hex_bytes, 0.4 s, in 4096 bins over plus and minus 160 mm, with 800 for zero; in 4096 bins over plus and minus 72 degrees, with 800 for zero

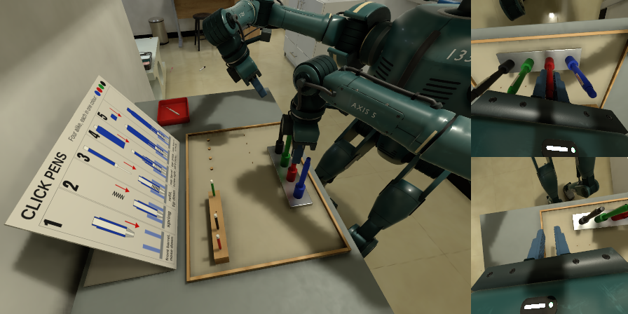R 64 323 589, 51 85 14, 25 1 -97, 20. L 140 392 382, 0 100 0, -13 0 -99, 13. Base. Camera 503, -2 72 70, 100 3 0

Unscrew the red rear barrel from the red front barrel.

800800800800800800D1F8047FC7FE7FE7FA2BDEC9800800800
